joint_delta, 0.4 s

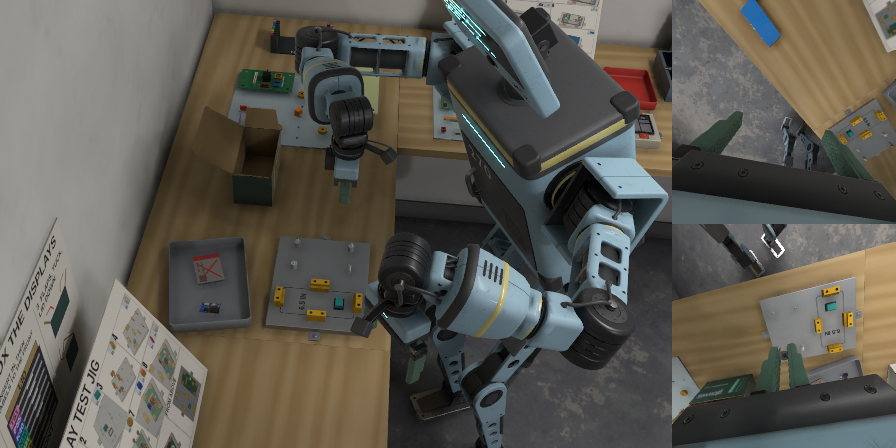R joints 111 30 -79 116 -86 101 -67, 401 -93 215, 0 -1 -100, 44 90 -1, 12. L joints 128 55 -88 89 100 -106 45, 512 361 306, 0 0 -100, 17 -98 0, 110. Torso joints 448. Base. Camera 958 1077 1430, -30 -64 -71, -93 38 5

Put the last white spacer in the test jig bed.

R431437438480400443534488 B500500500
